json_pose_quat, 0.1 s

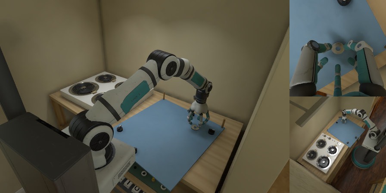R 695 -212 67, 0 0 -100, -36 -93 0, 62, tips 0 -39 147, 37 -12 147, 23 32 147, -23 32 146, -36 -12 147. Base. Camera -222 -376 761, 74 44 -51, 52 -85 2
{"arm": {"position": [0.695, -0.212, 0.067], "rotation": [0.000, 0.983, -0.184, 0.002], "gripper": 0.062, "thumb": [0.000, -0.039, 0.147], "index": [0.037, -0.012, 0.147], "middle": [0.023, 0.032, 0.147], "ring": [-0.023, 0.032, 0.146], "little": [-0.036, -0.012, 0.147]}, "base": [0.000, 0.000, 0.000]}

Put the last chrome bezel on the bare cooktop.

{"arm": {"position": [0.695, -0.212, 0.062], "middle": [0.022, 0.032, 0.147], "ring": [-0.023, 0.031, 0.147], "little": [-0.037, -0.012, 0.147]}}
